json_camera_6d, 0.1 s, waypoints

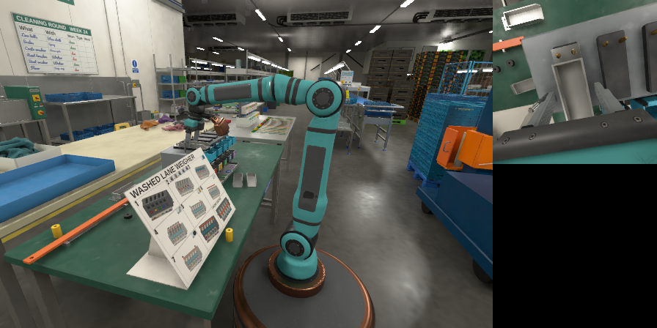R -264 -102 1135, -22 89 39, 26 -33 91, 72. Base. Camera 531, 2 -94 -34
{"arm": {"position": [-0.264, -0.102, 1.135], "rotation": [-0.942, -0.297, 0.158, 0.258, -0.333, 0.907], "gripper": 0.072}, "base": [0.000, 0.000, 0.000]}

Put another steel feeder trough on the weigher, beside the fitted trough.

{"arm": {"position": [-0.261, -0.109, 1.132], "rotation": [-0.941, -0.298, 0.158, 0.258, -0.334, 0.907], "gripper": 0.072}, "base": [0.001, 0.000, 0.000]}
